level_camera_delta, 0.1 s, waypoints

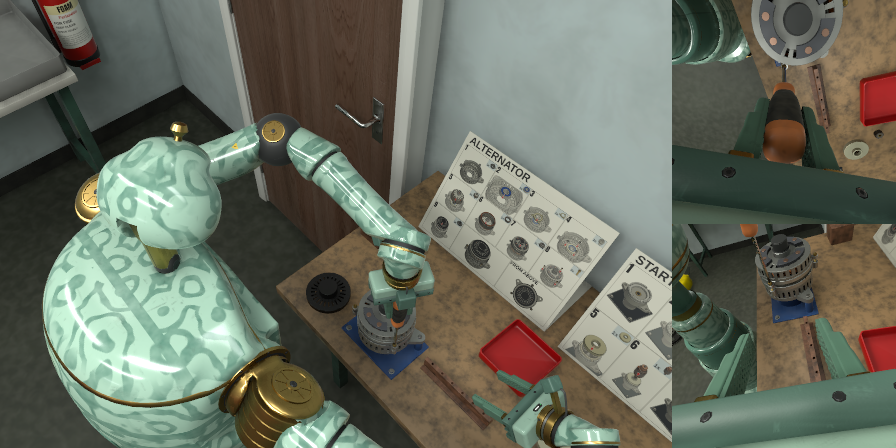R 259 1060 412, -58 48 66, 75 1 66, 60. L 92 1006 553, 1 100 -1, 98 -1 19, 29. Base. Camera 1283, -2 80 60, 100 3 0

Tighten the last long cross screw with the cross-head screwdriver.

R501500500501500500500 L500504500501560500471 B500500500
